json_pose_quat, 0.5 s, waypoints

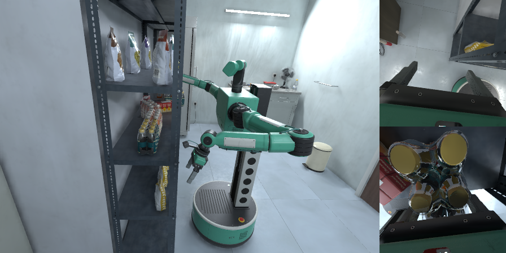R 490 -691 1039, 1 -1 -100, 4 -100 1, 90. L 396 529 951, 39 0 -92, -1 -100 -1, 110. Base. Camera 474 1302 1518, -8 -92 -38, -100 6 6
{"right": {"position": [0.490, -0.691, 1.039], "rotation": [0.004, 1.000, 0.022, 0.006], "gripper": 0.090}, "left": {"position": [0.396, 0.529, 0.951], "rotation": [0.003, -0.980, 0.004, -0.200], "gripper": 0.110}, "base": [0.000, 0.000, 0.000]}

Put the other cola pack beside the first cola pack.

{"right": {"position": [0.352, -0.640, 1.047], "rotation": [0.006, 0.990, 0.138, 0.006], "gripper": 0.080}, "left": {"position": [0.397, 0.530, 0.950], "rotation": [0.003, -0.980, 0.004, -0.199]}}
